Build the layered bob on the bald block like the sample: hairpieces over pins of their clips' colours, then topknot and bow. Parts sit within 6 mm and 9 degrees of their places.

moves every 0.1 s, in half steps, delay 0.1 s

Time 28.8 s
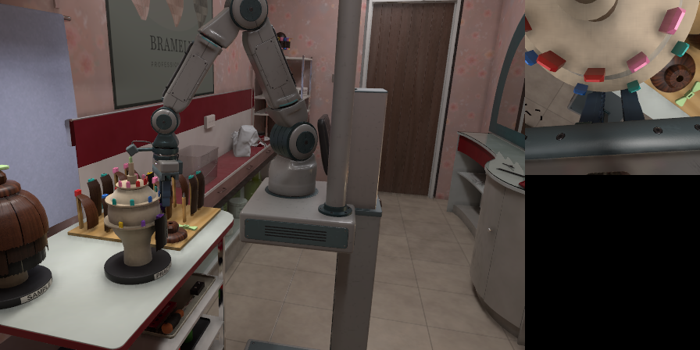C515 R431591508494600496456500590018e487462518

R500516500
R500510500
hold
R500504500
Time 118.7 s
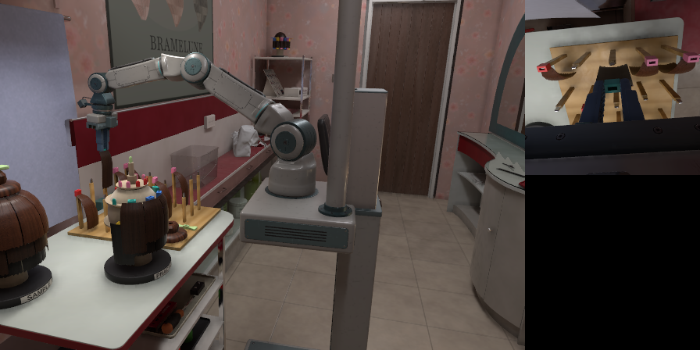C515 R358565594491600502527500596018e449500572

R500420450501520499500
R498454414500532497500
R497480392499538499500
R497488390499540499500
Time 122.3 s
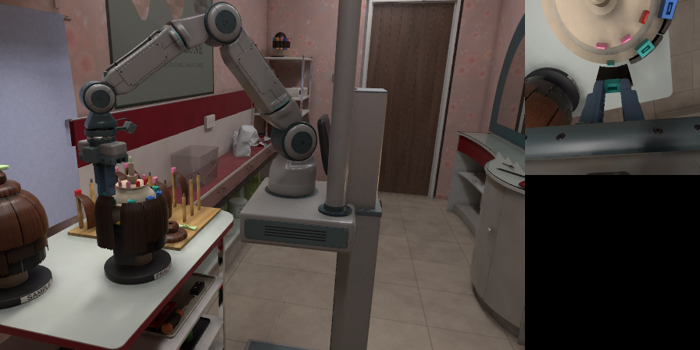C515 R404574480500600500590500457018e470472516

R507506519
R504508510
R501510504
R501514501
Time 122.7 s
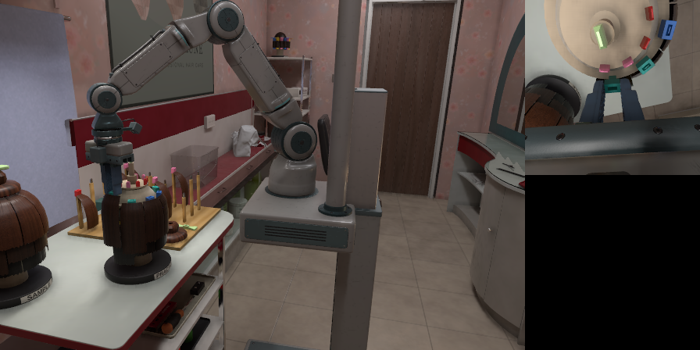C515 R405575483500600499590500457018e472470519

R501516499
R500516500
R500516500
R500516500
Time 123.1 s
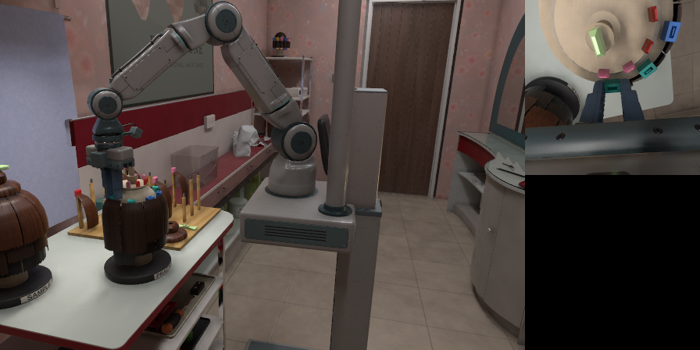C515 R405578483500600500590500457018e471471518

R500510500
hold
hold
R500502500500500500510
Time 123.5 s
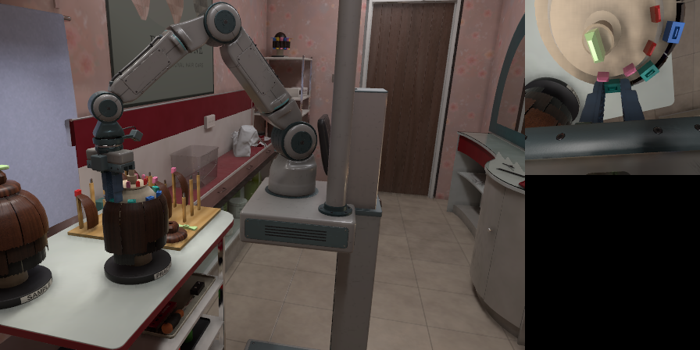C515 R406580483500600500590500457018e470472518

R500502500500500500507
hold
hold
hold
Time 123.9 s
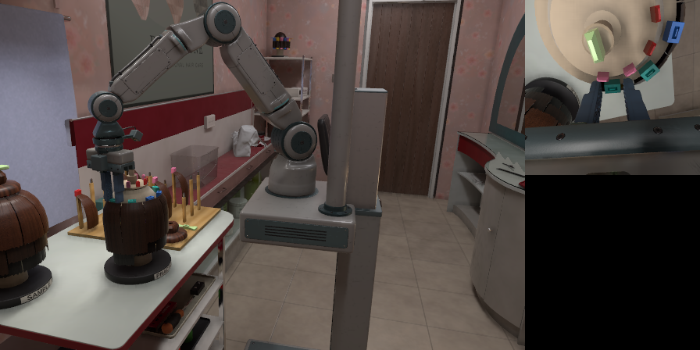C515 R406580483500600500590500457026e470472518

hold
R493480490
R486454485500500500496
R476430504501498501500
R469424537501496501500
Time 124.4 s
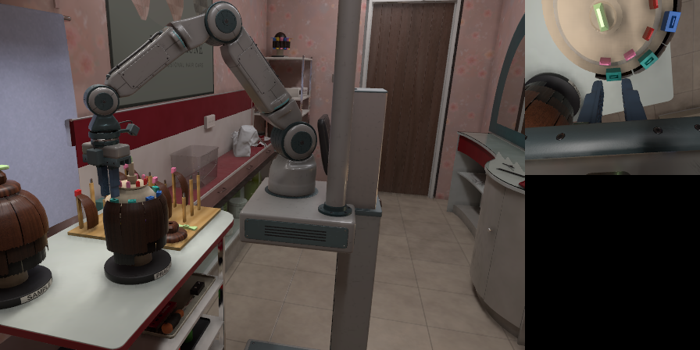C515 R404574481500600500590500457022e470471518

R458442570500494503500
R455470586500494503500
R458500595501492501500
R463518598503492503500e483506541
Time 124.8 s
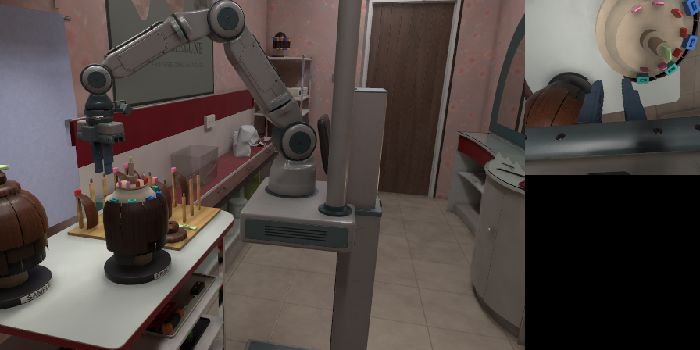C515 R395565498498600500592502461022e472469525

R473536597501492504500
R485550594501494504500
R496560592500494503500
R502562589500494503500
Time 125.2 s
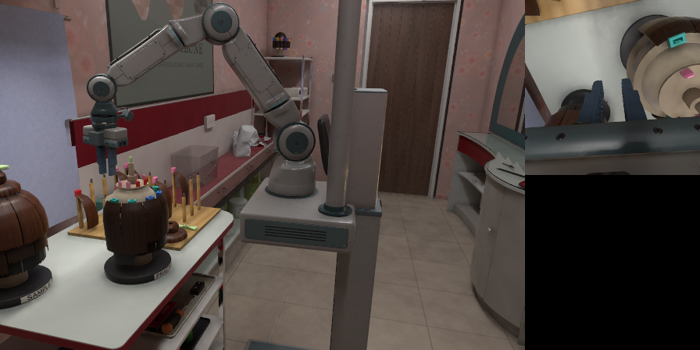C515 R392572515496600501594504465022e469470531

R509562591500492503500
R513562589503492503500
R519564587503494503500
R520560583501494504500
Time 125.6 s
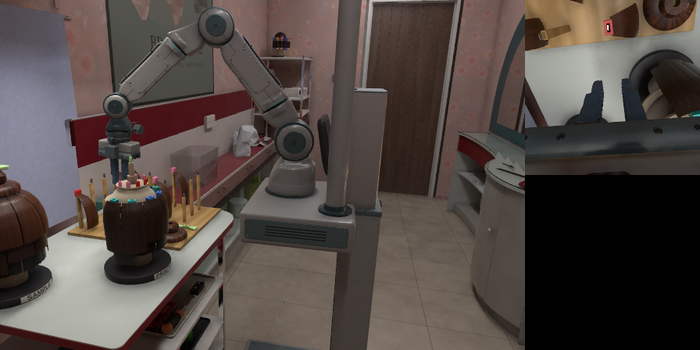C515 R394587536494600502595507471022e466472540

R518548568
R514532547
R506516521500498500500
hold
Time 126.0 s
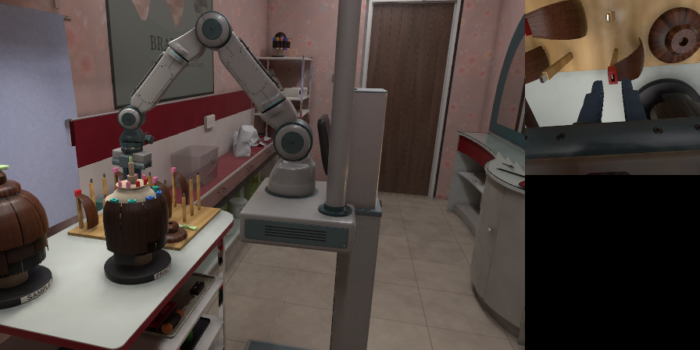C515 R397594546492600502596508472022e465474544

hold
R500500500
R500502500
R499518501501500501500
R496532501503500503500
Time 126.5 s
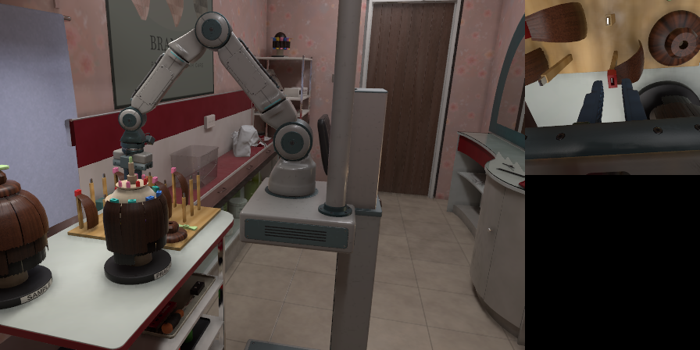C515 R397596546492600502596508473022e464474545

R496534501
R497522500
R500510500
hold
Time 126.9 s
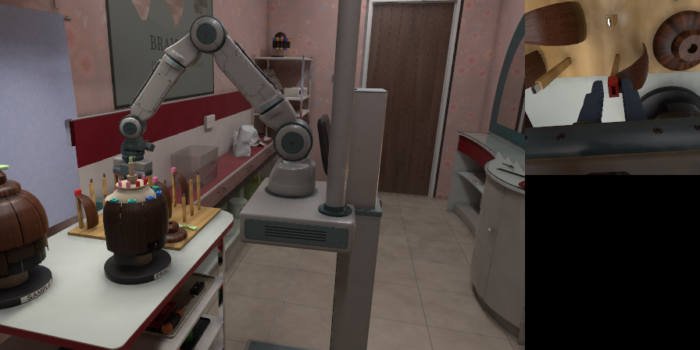C515 R397601547491600503596509473022e461477544

hold
R501500501500500500485
hold
hold
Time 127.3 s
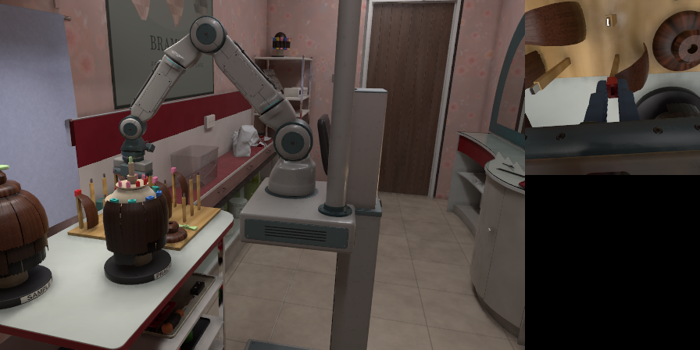C515 R397601547491600503596509473012e461477544

hold
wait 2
R500482500e513490507
R503458500
R504428499
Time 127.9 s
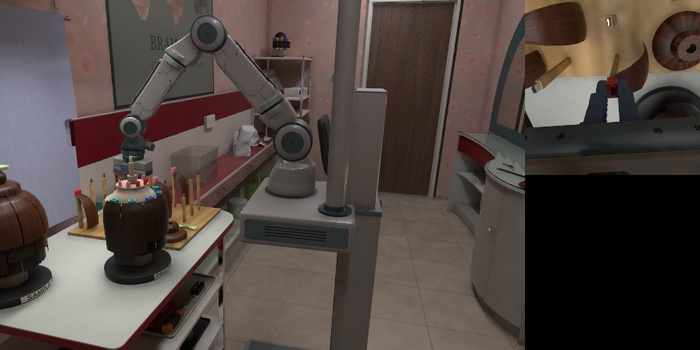C515 R397599547491600503596509473012e461476545

R510408496
R522400485
R537404476
R550410466500498497500
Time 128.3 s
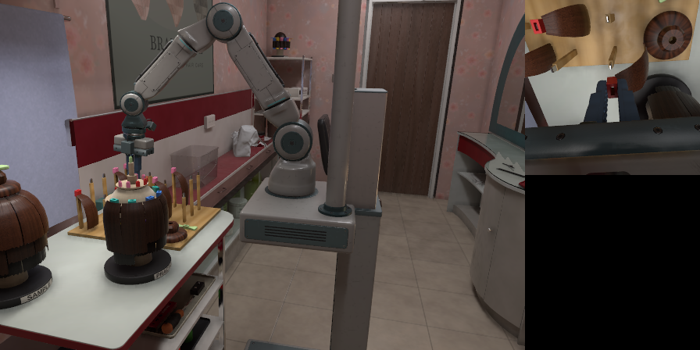C515 R400580545491600503596510473012e472468544

R556416461
R556418458499500496500
R556420455
R557422452499500496500
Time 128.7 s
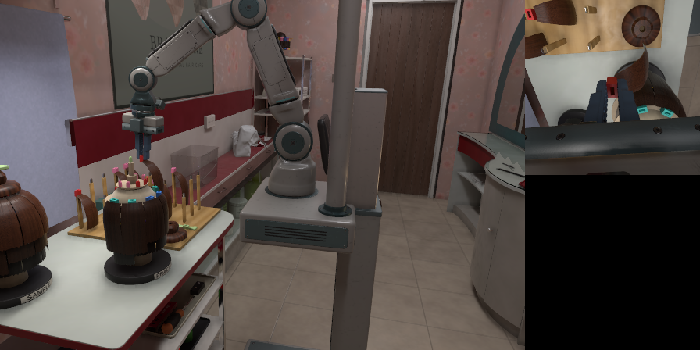C515 R411563536492600502596508474012e489460540

R557430446500500494500
R557460432
R556492417499500496500
R549514407499500496500
